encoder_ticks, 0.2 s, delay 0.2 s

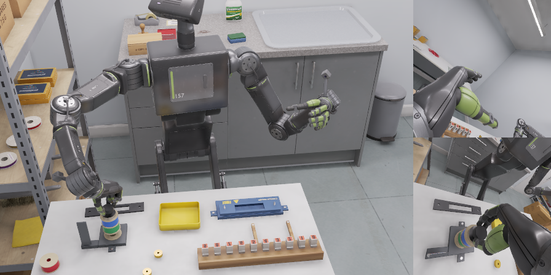R joints 95 46 -110 60 -52 103 47, 467 -345 985, 0 0 -100, -83 56 0, 26, tips 16 25 124, 25 66 125, 6 67 125, -9 40 57, -21 41 52. L joints 11 24 36 118 100 -63 39, 432 292 1227, 24 -97 9, -92 -26 -29, 96, tips 15 12 123, 21 -106 124, 4 -106 125, -13 -107 122, -28 -104 102. Torso joints 471. Base. Camera 1606 -220 2023, -80 14 -58, 19 98 -3
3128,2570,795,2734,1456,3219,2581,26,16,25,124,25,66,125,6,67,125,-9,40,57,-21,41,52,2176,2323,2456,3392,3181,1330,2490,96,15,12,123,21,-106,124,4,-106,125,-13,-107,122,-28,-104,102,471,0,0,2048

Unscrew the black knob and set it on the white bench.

3170,2491,731,2831,1243,3303,2143,11,19,63,108,22,49,119,5,47,117,-10,41,57,-21,41,52,2173,2321,2458,3393,3183,1328,2487,96,15,12,123,21,-106,124,4,-106,125,-13,-107,122,-28,-104,102,472,0,0,2048
